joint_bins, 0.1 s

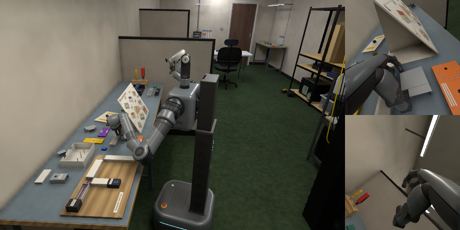R joints -30 48 53 132 4 -50 37, 370 -652 1195, 50 -72 -48, 48 -23 85, 31, tips 17 14 108, 27 79 110, 6 44 75, -13 40 67. L joints 11 54 -20 129 73 -71 -4, 446 141 831, -18 -10 -98, -56 83 1, 35, tips 17 -11 112, 27 -82 114, 6 -44 75, -13 -40 67. Torso joints 581. Base. Camera -262 1305 1626, 26 -87 -42, -96 -29 2

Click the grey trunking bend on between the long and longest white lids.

128 128 128 128 128 128 128 82 128 128 128 128 128 128 128 128 128 128 128 128 128 128 128 128 128 128 128 70 128 123 127 128 132 127 128 128 128 128 128 128 128 128 128 128
